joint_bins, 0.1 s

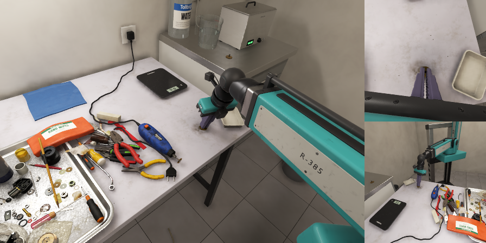R joints 64 84 14 0 -66 0, 323 -554 23, 14 -29 -95, -90 -44 0, 6. Torso joints 559. Camera 427 55 588, -2 -73 -68, -99 -6 9

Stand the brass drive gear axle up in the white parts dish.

128 131 128 128 125 128 0 128
